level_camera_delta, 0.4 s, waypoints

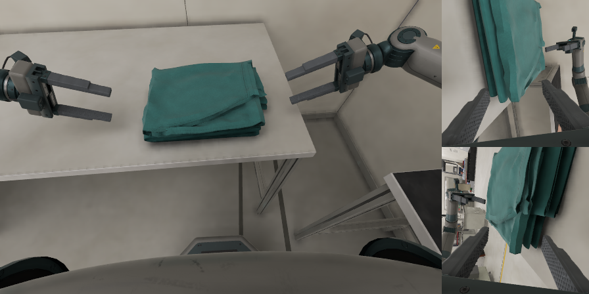R 201 374 434, -91 40 -10, 40 92 4, 86. L -300 374 369, 91 40 9, 40 -92 4, 86. Base. Head -3 57. Camera 493, 0 84 54, 100 0 0

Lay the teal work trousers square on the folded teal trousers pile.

R550460580502500477518 L450455545497500523518 B501500500 E499500
